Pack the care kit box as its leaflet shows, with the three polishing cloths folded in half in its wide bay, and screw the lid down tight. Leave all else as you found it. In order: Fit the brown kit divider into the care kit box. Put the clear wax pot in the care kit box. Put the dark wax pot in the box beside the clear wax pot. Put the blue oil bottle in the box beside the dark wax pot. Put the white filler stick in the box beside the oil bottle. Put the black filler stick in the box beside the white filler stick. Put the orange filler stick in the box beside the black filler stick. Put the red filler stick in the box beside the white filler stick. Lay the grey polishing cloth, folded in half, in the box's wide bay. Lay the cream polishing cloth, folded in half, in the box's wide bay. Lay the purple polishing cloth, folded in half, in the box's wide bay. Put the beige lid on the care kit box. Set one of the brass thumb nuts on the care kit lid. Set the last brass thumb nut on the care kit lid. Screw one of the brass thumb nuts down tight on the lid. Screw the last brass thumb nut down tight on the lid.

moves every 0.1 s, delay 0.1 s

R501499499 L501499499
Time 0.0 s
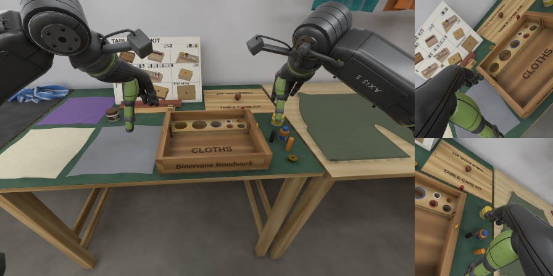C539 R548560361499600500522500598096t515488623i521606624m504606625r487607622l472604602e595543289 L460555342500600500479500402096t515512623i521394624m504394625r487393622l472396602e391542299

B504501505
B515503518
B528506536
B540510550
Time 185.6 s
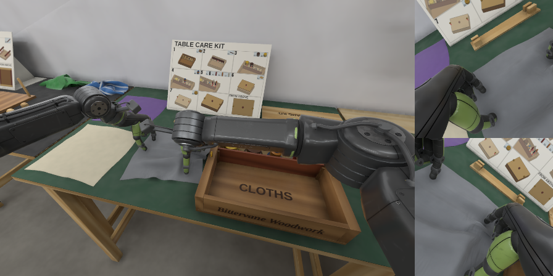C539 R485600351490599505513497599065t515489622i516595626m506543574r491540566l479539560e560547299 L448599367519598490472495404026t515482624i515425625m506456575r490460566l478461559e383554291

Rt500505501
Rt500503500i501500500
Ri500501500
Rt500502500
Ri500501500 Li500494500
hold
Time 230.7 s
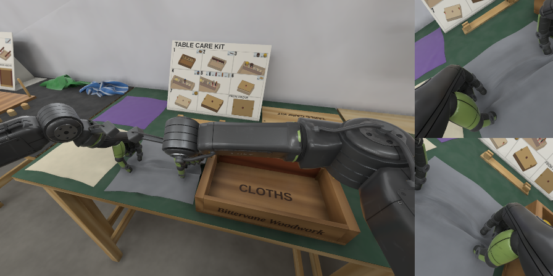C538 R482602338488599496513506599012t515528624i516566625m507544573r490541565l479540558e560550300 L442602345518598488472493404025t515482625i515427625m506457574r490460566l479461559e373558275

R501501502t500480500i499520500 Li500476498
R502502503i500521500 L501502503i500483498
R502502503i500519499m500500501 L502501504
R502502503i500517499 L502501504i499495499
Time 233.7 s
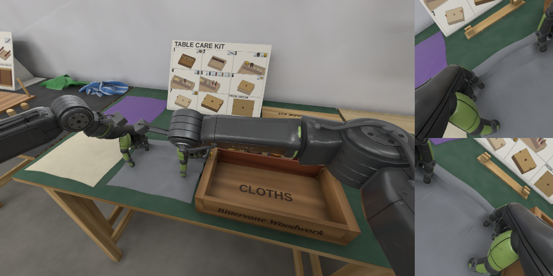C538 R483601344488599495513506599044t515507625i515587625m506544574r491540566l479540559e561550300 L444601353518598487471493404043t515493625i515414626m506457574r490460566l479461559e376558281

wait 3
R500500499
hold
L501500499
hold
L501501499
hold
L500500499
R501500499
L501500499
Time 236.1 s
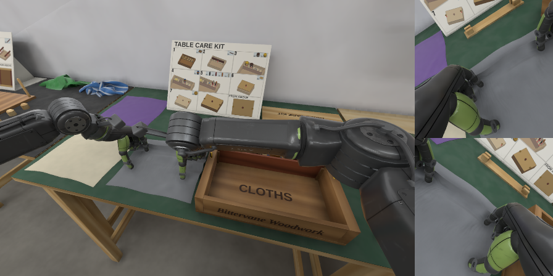C538 R483601342488599496513505599046t515507625i515591625m506544574r491540566l479540559e560549300 L443602351518598488471493404045t515493625i514409625m506457574r490460566l479461559e375558279

R499500491i500492500 L499500491i501506501
R499500491i501492500 L499500492i501506501
R499500492i501492500 L499500492i501507501
R499500493 L500500493
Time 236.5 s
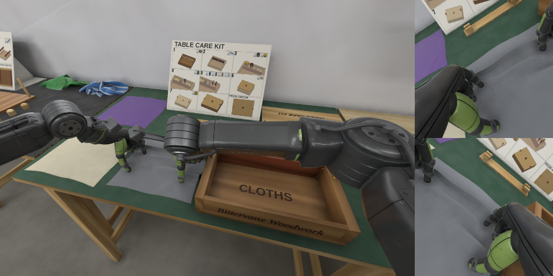C538 R482601339488599496513505599044t515507625i514588626m506544574r491540566l479540559e561549300 L443601348518598488472493404045t515493625i515410625m506457574r490460566l479461559e374558277

R499499494 L500500494i500507500
Li500507500
hold
R500500498
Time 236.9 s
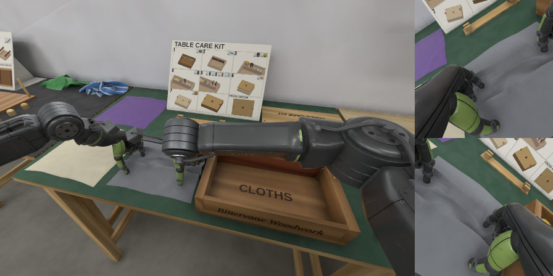C538 R482601337488599496513506599042t515507625i515584626m506544574r491540566l479540559e560549300 L442601346518598488472493404043t515493625i515413626m506457574r490460566l479461559e373558275

Ri500498500
hold
R500498499t500510500i500489500 L500499498t500491500i500512500
R500496499t500511500i500489500 L501497498
R500493499t500510500i500496500 L501493498500501501500t500491500
R500489498t500501499i500496499 L501488498501502501500t500502500i500502500
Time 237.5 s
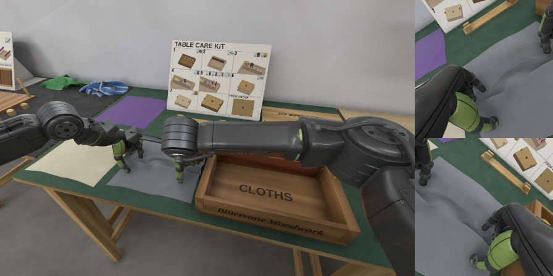C538 R481600337488599496513506599030t515515625i515575626m506544574r491540566l479540559e560549300 L442601346518598487471493404031t515486625i515424626m506457574r490460566l479461559e373558275

R500489495500500501500t501511498i502485497m500500498r499501499l500500499 L500488495501502501500t500493499i501510498m500500499r500500499l500500499
R499492489t500499500i500498500m500499500r500500501l500500501 L498491490500502501500t500498500i500501500m500499500r500500501l500500501
R498495486t501510499i501491499m500500499r500500499l500500499 L496494487501502502500t500496500m500499500
R497497485t500498501i499507501m500500501r500500501l500499501 L495497486501502502500t499498500r500500501l500500501
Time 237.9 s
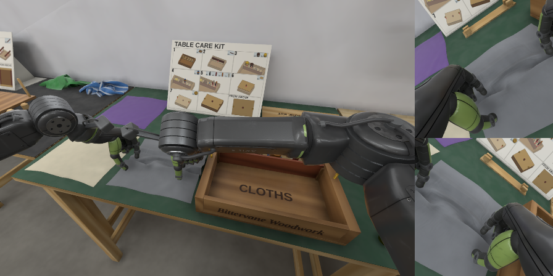C538 R481597334488599495513506599020t515520624i516569625m506543574r490540566l479540559e561547300 L441597343516598488469493405024t515482625i515429625m506456574r490460566l479461559e373558274

R497498485 L495498485500502501500t500498500
R497499484 L496499485500502501500m500501500
R497499484 L496499485501502501500
R497499485 L496499485501502501500
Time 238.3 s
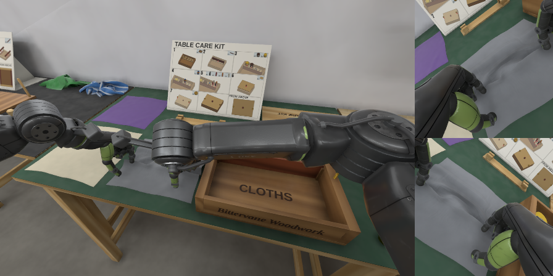C538 R479597328488599496512506599023t515520624i515573625m506544574r490540566l479539560e560546300 L439597337513598488466493406024t515480625i515426626m506456574r490460566l478461560e371557268

R497499485 L496499485501502501500
R497499484 L496499485500502502500
R497499485 L496498486500502502500
R497499485 L495498486500502501500
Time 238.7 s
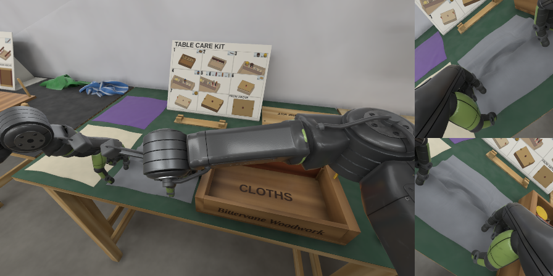C538 R478597321488599496513506599024t515520625i515573625m506544574r490540566l479539560e558545300 L437597331511599489463493407024t515480625i515426626m506457574r490460566l478461560e370556262

R497500485 L496500486501502501500
R497502486 L497502486501502501500
R498505489 L497504489
R499507492 L498506492
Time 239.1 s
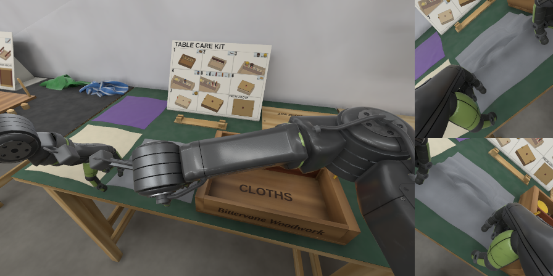C538 R476598315488599496512506599024t515520625i515573625m506544574r490540566l479539560e556545300 L435598325509599490461494408024t515480625i515426626m506457574r490460566l478461560e369556255

R500506495 L500506495
R501504497 L500505497
R501503498 L500503498
L501500499
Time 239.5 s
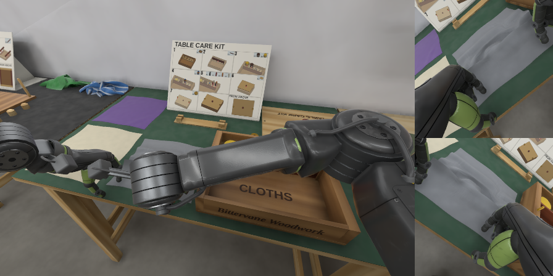C538 R476600313488599495513506599024t515520625i515573625m506544574r490540566l479539560e555546300 L434601323509599490461494408024t515480625i515426626m506457574r490460566l478461560e368555251

hold
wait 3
L501499501
R501499501
hold
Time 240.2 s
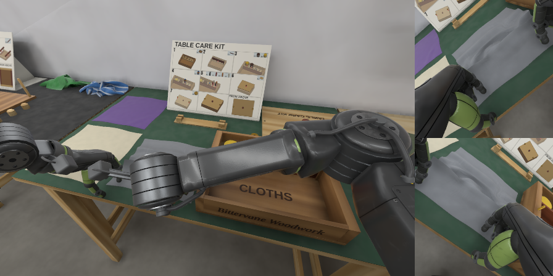C538 R476600313488599495512506599024t515520625i515573625m506544574r490540566l479539560e555546300 L434601323509599490461494408024t515480625i515426626m506457574r490460566l478461560e368555251

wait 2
L501500499
R500500499
R500501499 L501501500
R501501500 L501501500
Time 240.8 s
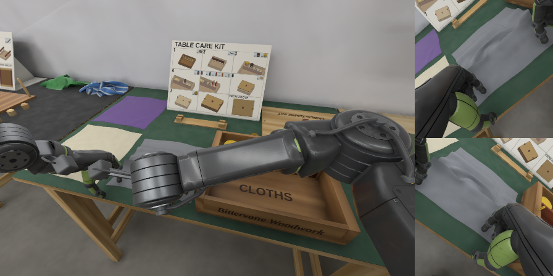C538 R476600313488599495513506599024t515520625i515573625m506544574r490540566l479539560e555546300 L434601323509599490461494408024t515480625i515426626m506457574r490460566l478461560e368555251

R501501500 L501501499
hold
R500501499 L501500499
L501501500
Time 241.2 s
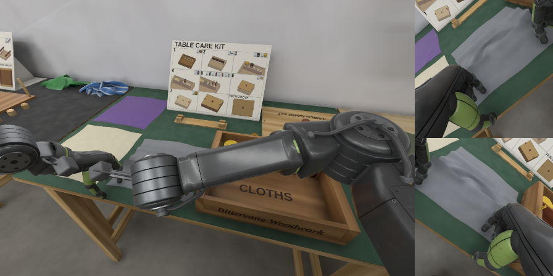C538 R476601313488599495513506599024t515520625i515573625m506544574r490540566l479539560e555546300 L434602323509599490461494408024t515480625i515426626m506457574r490460566l478461560e368555251

R501501500 L501501500
L501501499
hold
R501501499499500500500
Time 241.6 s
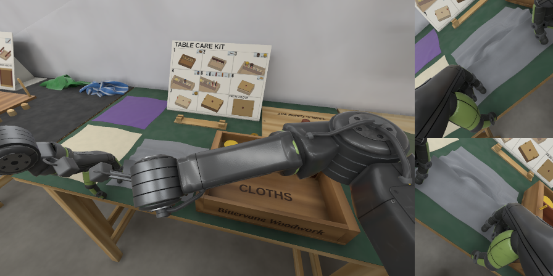C538 R475602313488599496513506599024t515520625i515573625m506544574r490540566l479539560e555547300 L434602323509599490461495408024t515480625i515426626m506457574r490460566l478461560e368555251

Ri500501501
hold
R501501500i499501501
Ri499501500
hold
R501501499 L501501499
R501501497 L500501497
R500501495 L499501495i500499500
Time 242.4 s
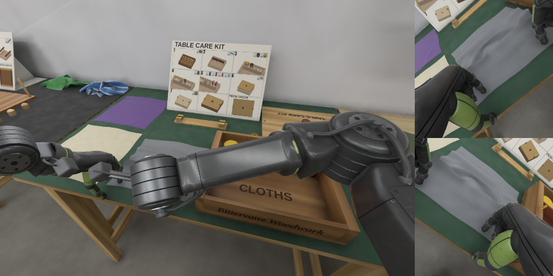C538 R475601313488599495513506599024t515520625i515574625m506544574r490540566l479539560e555547300 L434602323509599490461495408024t515480625i515426626m506457574r490460566l478461560e368555251

R499501493 L499501493i500501499
R499501491 L499500491
R499500489 L499500490i501505499
R499500489i501494500 L498500490
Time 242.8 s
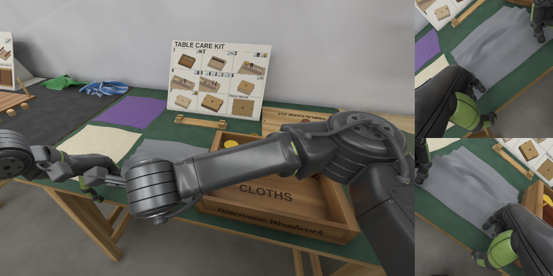C538 R475601311488599496513506599027t515520625i514579626m506544574r490540566l479539560e554546300 L433602320509599490461494408025t515480625i515424625m506457574r490460566l478461560e368555248

R499500490i501493500 L498500491
R499500491i501493499 L499499491i500503500
R498500491 L500500492
R499500493 L499500494
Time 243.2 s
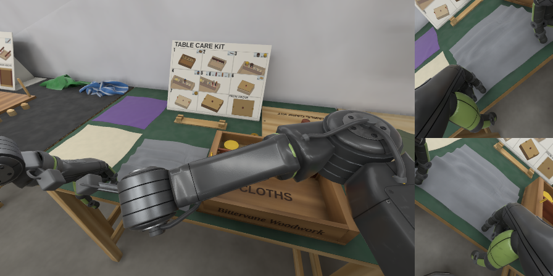C538 R474601307488599495513506599024t515519625i515574625m506544574r490540566l479539560e552546300 L433602316509599490461494408024t515480625i515426625m506457574r490460566l478461560e368554243

R500500495 L499500495
hold
hold
Ri500499500 Li500503501
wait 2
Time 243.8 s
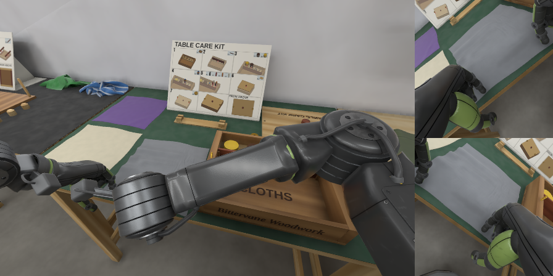C538 R473602305488599495513507599024t515519625i515572625m506544574r490540566l479539560e551546300 L432602315509599490461494408024t515480625i515426625m506457574r490460566l478461560e368554241

R501497500t500494500i500506500 L501498499t500506500i500496500
R501494500i500508500 L501494500i500495500
R502490503501500500500 L502490503i500494500
R503488506i500503500 L503488507
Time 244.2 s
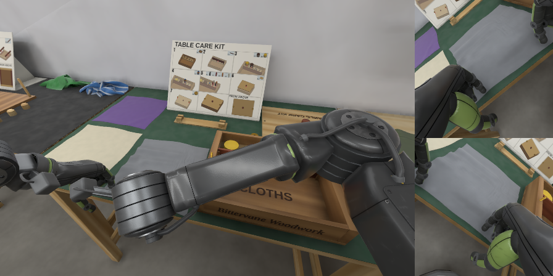C538 R473600305488599495512507599030t515516625i515577625m506544574r490540566l479539560e551545300 L432601314509599490461494408029t515484625i515423626m506457574r490460566l478461560e368554241

R504491512501500500500 L505491513501500500500
R505496517501500500500 L506496518
R506500519501500500500 L506500520
R506500520501500500500 L506500520501500500500
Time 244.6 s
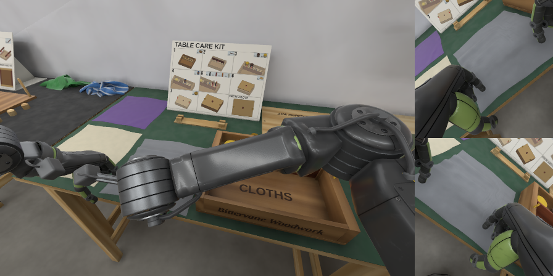C538 R475597310488599496513505599033t515514625i515580625m506544574r490540566l479539560e554544300 L434598320509599490461495408032t515486625i515420626m506457574r490460566l478461560e368555248

R506499519501500500500 L506499520
R506499518501500500500 L506499519501500500500
R506500518501500500500 L506499519
R505500519502500500500 L507499519501500500500
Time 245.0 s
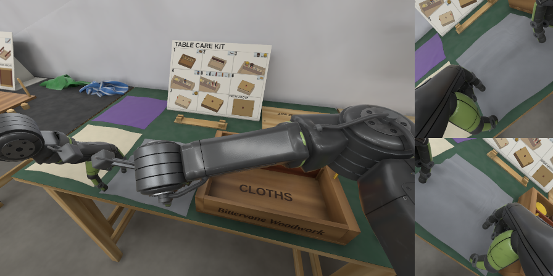C538 R477597318488599498512504599033t515514625i515580625m506544574r490540566l479539560e557544300 L436598329509599491461496408033t515486625i515420626m506457574r490460566l478461560e369555257

R505499519 L507499519
R506498519501500500500 L506499519502500500500
R506499518501500499500 L506499519
R505500517 L506500518
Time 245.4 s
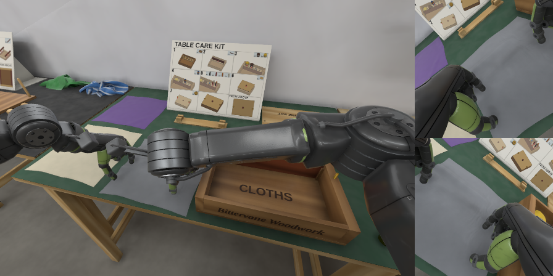C538 R479597327489599499512502599033t515514625i515580625m506544574r490540566l479539560e559544300 L438598337509599493460497408033t515486625i515420626m506457574r490460566l478461560e371557266

R505501518501500500500 L505501518501500500500
R506502517 L505501517
R504504512501500500500 L505504513
R503507508 L504506508
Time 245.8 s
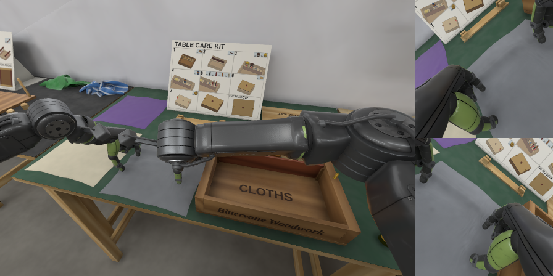C538 R481598335489599500512501599033t515514625i515580625m506544574r490540566l479539560e560545300 L440598346510599493460498408033t515486625i515420626m506457574r490460566l478461560e373558274

R502506504 L502506505
R501504502 L501504502
L501501500
hold
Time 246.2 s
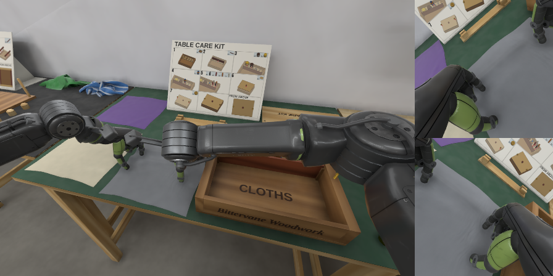C538 R482601338490599501512501599033t515514625i515580625m506544574r490540566l479539560e560547300 L441601349509599494460498408033t515486625i515420626m506457574r490460566l478461560e374559276

R501499499
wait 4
R501498498
hold
hold
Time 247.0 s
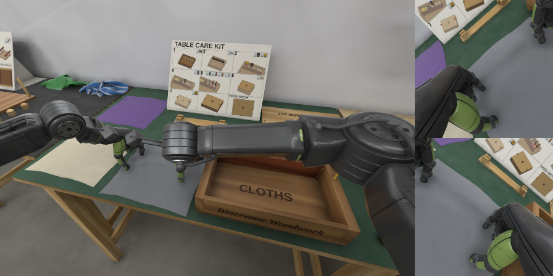C538 R482601338490599501512501599033t515514625i515580625m506544574r490540566l479539560e560547300 L441601349510599494460498408033t515486625i515420626m506457574r490460566l478461560e374559276

R500499499
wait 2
R501501499 L501500498
R501502499 L501502498
R500502499 L501502499
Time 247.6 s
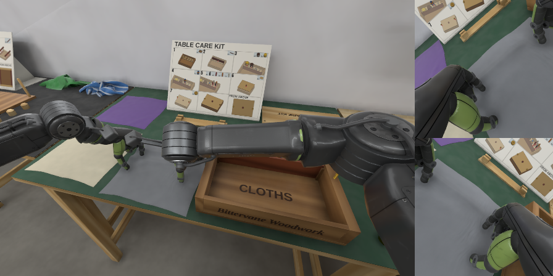C538 R482601338490599501512501599033t515514625i515580625m506544574r490540566l479539560e560547300 L441602349510599494460498408033t515486625i515420626m506457574r490460566l478461560e374559276

R500502499 L501503499i500500499
R500503499
hold
hold
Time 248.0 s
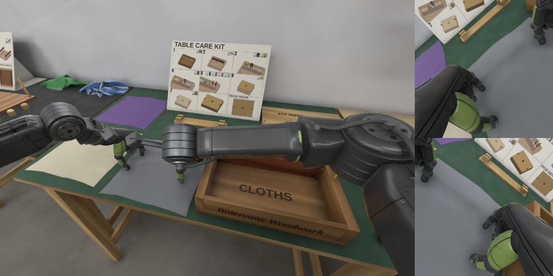C538 R482602338489599501513500599033t515514624i515580625m506544574r490540566l479539560e560547300 L441602349510599494460499408033t515486625i515420625m506457574r490460566l478461560e374559276

Li501501500
R500502499i500499501 L501503499
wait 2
R500503499500500500500t500512500i500488500 Lt500488500i500512501
Ri500487500
L501503498i500512500
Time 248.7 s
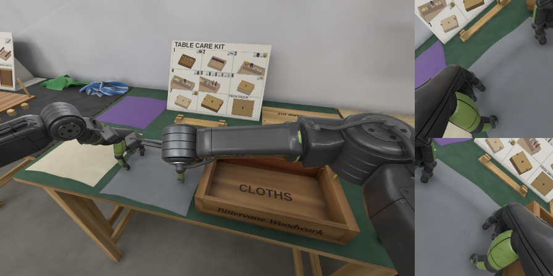C538 R482602338489599502513500599031t514515625i514578626m506544574r490540566l479539560e560547300 L441602349510599495461499408029t515483625i514421626m506457574r490460566l478461560e374559276

R501503499t501506499i501492499 L500503498t500496499i501507499r500500499l501500499
Rt501510498i502486497m500500497r500500497l500501498 Lt501493498i502513497m500500498r500500497l501500498
Rt501510498i502485497l501500497 Lt501492498i502514497m500500497l501500497
R500502497m500500497r500500497l501501497 L500503497m500500497r500500497
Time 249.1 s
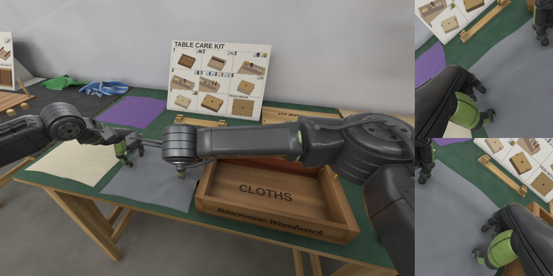C538 R482602339489599502513499599017t515525624i515571626m506544573r490540565l479539559e560547300 L441602349510599495460499408016t516473624i515427625m506457573r490460565l479461559e374559276

Rm500500497r500500497l501501497 Li501508499m500500497r500500497l501500497
Rt500505499m500500497r500500497 L501502498m500500497r500500497
R500502499i500497499m500500497r500500497l500500498 Lt500498500i500504500m500500497r500500497l500500498
R500502500i500498500m500500497r500500497l500500498 L501503498m500500497r500500497l500500498
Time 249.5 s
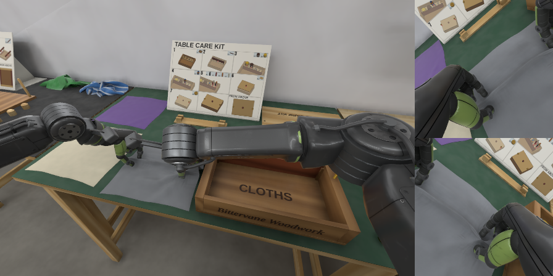C538 R482602338489599501513500599007t515530623i517560624m506544569r490540561l479540555e560547300 L441602349510599495460499408007t516468623i516435624m507457569r490460561l479461556e374559276

Rt501502500i499500500m500500497l500500498 L501503498t499497500i500505500m500500497l500500498
Ri499502501r500501498l500501498 L501503498m500500497r500499497l500499498
Rt500501501m500501499r500502500l500501500 Lt499499500i500504499
Rt500500501i499502501m500500502r500501501l500500501 Li500503500m500499499r499498499l500499499
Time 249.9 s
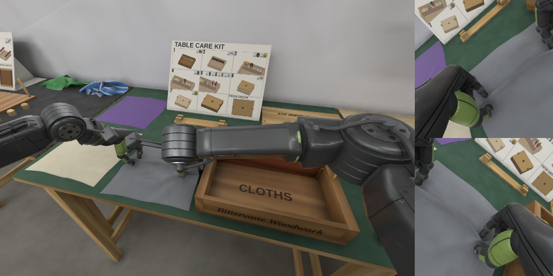C538 R481602338489599501513500599007t515530623i516560624m506544566r490541558l479541553e560547300 L441602349510599495460499408004t515465623i515436625m507457565r490460558l479460553e374559276

R500503500m500500503r500500503l500499502 Lt500508502i500496501m500500506r500500506l500501505
Rm500500504l500499503 L501503498l500501505
R501499500m500500503r500500503 L501499500500500500500i500495501
Rm500500503l501500502 Lt500505501m500500502
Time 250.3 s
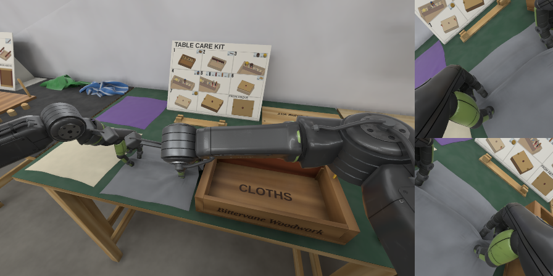C538 R481602338489599501513500599007t514530624i515561625m506544569r490541561l478540555e560547300 L441602349510599495461499408008t515470624i516435625m507457570r490460563l478461557e374559276

L501500500t499504500m500500502r500500502l500500502
Rr500500501 Lt499504500i499498500
Rl500500501 Lm499500502r500500502
Rt500497500i499506500m500500502r499500502l500500502 Lm499499502l501500501
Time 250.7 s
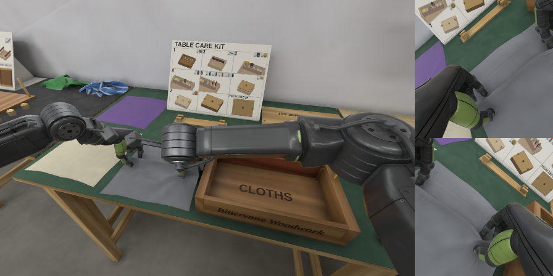C538 R482602338490599501513500599008t515530624i515561625m507543571r491541563l479540557e560547300 L442602349510599495460499408013t515473624i515433625m507457572r490460565l478461559e374559276

L501501499
Rt501496500m500500502r500500502l500500502
Ri500502501m500500502 L501502499m500500501
Rt500497501r500499501l500499501
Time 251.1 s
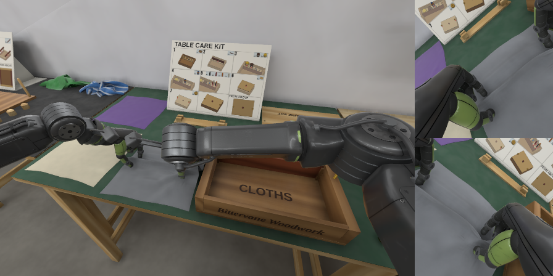C538 R482602338490599501513500599013t515527624i515567625m507544573r490541565l479540559e560547300 L442602349510599495460499408014t515474624i515433625m506456574r490460566l479461560e374559276

Rr500499501
Li499499501
Rt500499500
hold
Lt501501501
Li500498500
Lt501496500i501506500
Lt501494500
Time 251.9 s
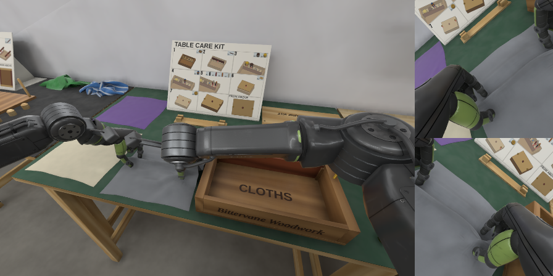C538 R482602338490599501513500599014t515526624i515567626m507543574r490540566l478539560e560547300 L442602349510599495460500408014t514474625i515434626m506457574r490460566l479461560e374559276

Rt499500500i500500499
Lt500494500i500504499
Lt500497499i501508498
Rt500501500 Lt500493498i502513497m500500497r500500498l500500498
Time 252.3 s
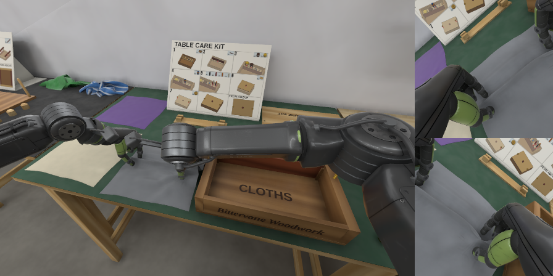C538 R481602338490599501513500599014t515526624i515566625m507543574r490540566l478539560e560547300 L442602350510599496461500408008t515469625i515436626m506457574r490460566l479461560e374559276

Ri500500501 L500502498t500492497i502514496r500500497l500500497
Lm500500497l501500497
Li500504499m500500497r500500497l501500497
L502501500i500502500m500500497r499500497
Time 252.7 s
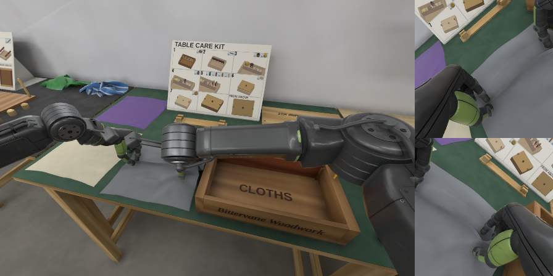C538 R481602338490599501513500599014t515527624i515567625m507544574r490540566l478539560e560547300 L442602349510599495460499408000t515465623i517448623m506457572r491460563l479461557e374559276

Lm500500497l500500498
Lm500500497r500500497l500500498
L501502499t500496499i500501500m500500497l500500498
Lt501498500i500499501m500500497r500499498l500499498
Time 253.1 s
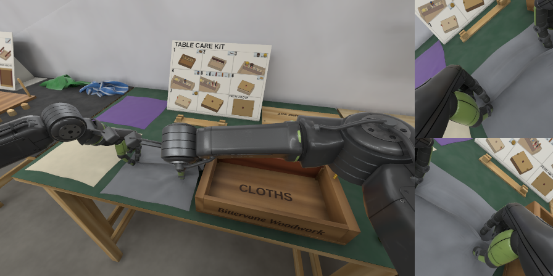C538 R482602338490599501513500599013t515526624i515566626m507544574r490540566l478539560e560547300 L442602349510599495461499408000t515465623i517449624m506456568r490460560l479461554e374559276

Lt500499500i499498501m500499499r499498500l500499500
Ri499501500 L502502500i499498501m500500501r499499501l500499501
Rt500501500 Lm500500503r500500502l500500502
Lt501500501i500498501m500501504r500500503l500501502
Li500497501r500500503l501501503
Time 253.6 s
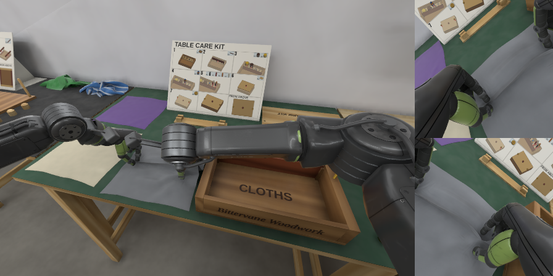C538 R482602338490599501513500599013t515527624i515567626m507544574r490540566l478539560e560547300 L442602349510599495461499408000t515465623i517448624m506456567r490459560l478460554e374559277

Lm500500503
Li500499500r500500502
Rt500506500i500494500 Lt501496499i500502499m500500502l500500501
R501501500i501494500 L501502499t502488496i502511496m500500499
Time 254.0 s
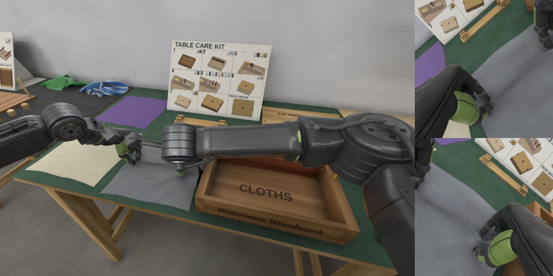C538 R481602338490599501513500599013t515527625i515567626m507544574r490540566l478539560e560547300 L442602349510599495460499408000t515465624i517446625m506457571r490459563l479461557e374559277

Ri501494500 L501501499t503478492i504519491m500500497r500500498l500499498
Rt500506500i501492500 Lt503473489i504523488r500500497
R500502499i501492499 Lt503474489m500500497
Rt500505500i501495499 Li505523488m500500497r500500497l501499498
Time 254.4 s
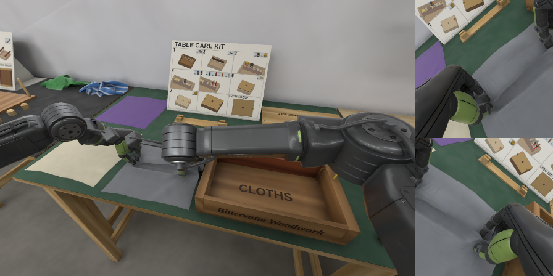C538 R482602339490599502513500599005t515533625i515563627m507544574r490540566l478539560e560547300 L442602349510599495461499408000t515463624i517448624m506456569r490459561l478460556e374559276

R500502498t500506500 Lm500500497l501499498
Rt500506499i500498499 Li505524487m500500497r500499497l500499498
Rt500506500 Lt503474488m500500497r500499497l500500498
R501501499t500508500 L501501500l500500498
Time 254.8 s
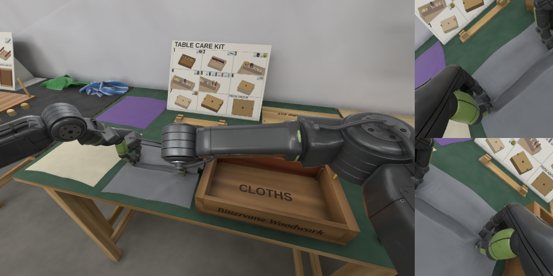C538 R481602338490599501513500599000t515538625i516559626m507544574r490540566l478539560e560547300 L442602349510599495460499408000t515462624i517448624m506456565r490458559l479459553e374559276

R501501500t501508497i501494498 Lm500499498r500499498l500499498
Rt502518492i503482494m500500497r500500497l501501498
Rt503530486i505472488 Lm500499499
Rt503531485i505472487m500500497r500500497l501500497
